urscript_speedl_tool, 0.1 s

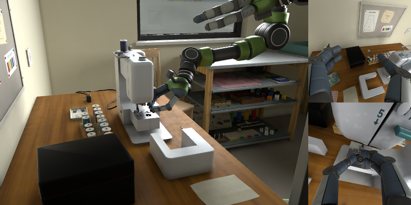R -2 323 863, -78 57 -24, -49 -32 82, 13, tips 0 -16 145, 12 12 146, -12 16 147. L 108 13 562, -94 34 -3, -3 0 100, 86, tips 0 52 146, 12 -51 146, -12 -51 146. Base. Camera 433, 0 34 94, 100 0 0

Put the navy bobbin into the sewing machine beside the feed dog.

speedl(in_tool([-0.003, 0.001, 0.038, 0.00, 0.00, 0.00]), a=5) # right
rq_move(255) # right
set_thumb([0.000, 0.000, 0.000]) # right
set_index([0.000, 0.000, 0.000]) # right
set_middle([0.000, 0.000, 0.000]) # right
speedl(in_tool([0.000, 0.000, 0.000, 0.00, 0.00, 0.00]), a=5) # left
rq_move(81) # left
set_thumb([0.000, 0.000, 0.000]) # left
set_index([0.000, 0.000, 0.000]) # left
set_middle([0.000, 0.000, 0.000]) # left
set_base([0.000, 0.000, 0.00])
